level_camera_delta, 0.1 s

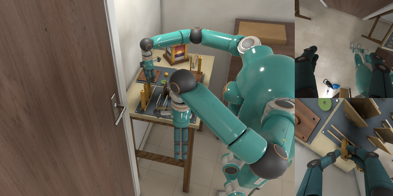R -46 981 1280, 0 100 0, 46 0 -89, 14, tips 0 -17 144, 12 14 146, -12 15 146. L 70 694 582, 0 100 1, 7 -1 100, 126, tips 0 75 145, 12 -74 147, -12 -74 147. Base. Camera 1111, -4 66 75, 100 5 0

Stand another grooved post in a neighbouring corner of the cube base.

R502476502500500500486t500510496i500491497m500491497 L500500500 B500500500
